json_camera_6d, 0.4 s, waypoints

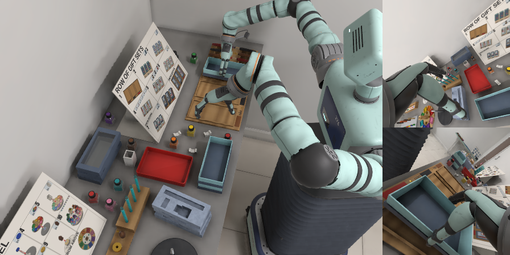R 157 -275 1577, 0 62 79, -30 75 -59, 81, tips 12 -10 103, 18 89 104, 3 88 106. L 71 -43 1001, 1 61 79, 100 -4 2, 81, tips 13 10 103, 18 -89 104, 3 -90 105. Base. Camera 1142, 0 -61 -79
{"right": {"position": [0.157, -0.275, 1.577], "rotation": [0.954, 0.238, -0.185, -0.301, 0.751, -0.587], "gripper": 0.081, "thumb": [0.012, -0.010, 0.103], "index": [0.018, 0.089, 0.104], "middle": [0.003, 0.088, 0.106]}, "left": {"position": [0.071, -0.043, 1.001], "rotation": [-0.044, -0.792, 0.609, 0.999, -0.039, 0.021], "gripper": 0.081, "thumb": [0.013, 0.010, 0.103], "index": [0.018, -0.089, 0.104], "middle": [0.003, -0.090, 0.105]}, "base": [0.000, 0.000, 0.000]}

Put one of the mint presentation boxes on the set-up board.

{"right": {"position": [0.159, -0.281, 1.590], "rotation": [0.964, 0.212, -0.164, -0.268, 0.764, -0.588], "gripper": 0.071, "thumb": [0.012, 0.002, 0.106], "index": [0.018, 0.082, 0.106], "middle": [0.003, 0.083, 0.106]}, "left": {"position": [0.071, -0.044, 1.001], "rotation": [-0.044, -0.792, 0.609, 0.999, -0.040, 0.020], "gripper": 0.081, "thumb": [0.013, 0.010, 0.103], "index": [0.018, -0.089, 0.104], "middle": [0.003, -0.090, 0.105]}, "base": [0.000, 0.000, 0.000]}
